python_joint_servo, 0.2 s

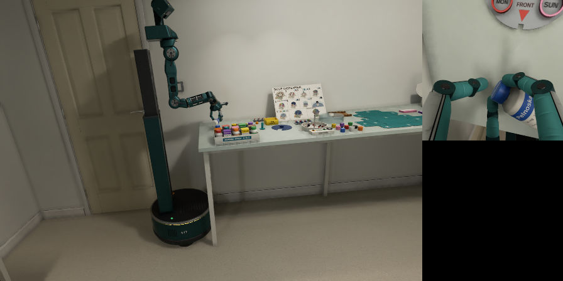R joints 0 -9 109 44 -69 121, 397 101 920, 14 19 -97, -56 -79 -23, 29, tips 0 -17 149, 22 13 152, -22 13 152. Torso joints 824. Base. Camera 73 -1851 1396, 12 94 -31, 98 -15 -9
arm.servo_j([-0.006, -0.160, 1.906, 0.772, -1.199, 2.112])
arm.gripper.move(0.029)
arm.move_thumb(0.000, -0.017, 0.149)
arm.move_index(0.022, 0.013, 0.152)
arm.move_middle(-0.022, 0.013, 0.152)
torso.move(0.824)
base.move(0.000, 0.000, 0.000)

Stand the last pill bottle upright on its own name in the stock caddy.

arm.servo_j([0.081, -0.198, 1.999, 0.794, -1.301, 2.090])
arm.gripper.move(0.014)
arm.move_index(0.009, 0.006, 0.146)
arm.move_middle(-0.010, 0.006, 0.147)
